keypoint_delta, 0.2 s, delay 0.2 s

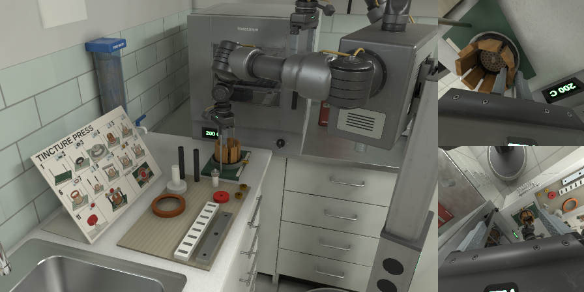R 270 264 1188, 0 100 0, -60 0 -80, 110. L 13 649 1305, 0 100 0, -46 0 89, 20. Base. Camera 1650, 0 46 89, 100 0 0

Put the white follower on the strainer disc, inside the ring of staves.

R500500500 L487448483489500522511500480 B500500500
